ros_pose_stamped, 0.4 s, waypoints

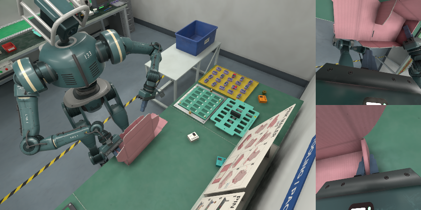R 465 -13 827, 64 20 -74, 31 -95 1, 9. L 286 220 892, 16 -52 -84, 26 -80 55, 0. Base. Camera 991 -72 1755, -58 33 -74, 55 84 -6
right_pose: {position: {x: 0.4646, y: -0.0134, z: 0.8268}, orientation: {x: -0.922, y: -0.146, z: -0.354, w: 0.052}}
right_gripper: {position: 0.0092}
left_pose: {position: {x: 0.2864, y: 0.2203, z: 0.8918}, orientation: {x: 0.947, y: 0.150, z: 0.038, w: 0.282}}
left_gripper: {position: 0.0000}
base: {forward: 0.0000, left: 0.0000, turn_left: 0.000}

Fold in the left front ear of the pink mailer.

right_pose: {position: {x: 0.4636, y: -0.0122, z: 0.8150}, orientation: {x: -0.923, y: -0.146, z: -0.351, w: 0.054}}
right_gripper: {position: 0.0072}
left_pose: {position: {x: 0.2557, y: 0.2152, z: 0.8490}, orientation: {x: 0.947, y: 0.149, z: 0.038, w: 0.281}}
left_gripper: {position: 0.0004}
base: {forward: 0.0000, left: -0.0001, turn_left: 0.000}
